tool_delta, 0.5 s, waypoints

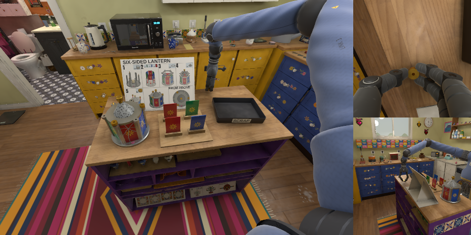R 229 514 858, 1 100 0, -20 0 -98, 12, tips 0 -18 175, 15 16 177, -15 15 177. Camera 554, 0 68 73, 100 0 0

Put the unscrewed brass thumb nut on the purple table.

R499500518501500500488t500506498i500497499m500493498
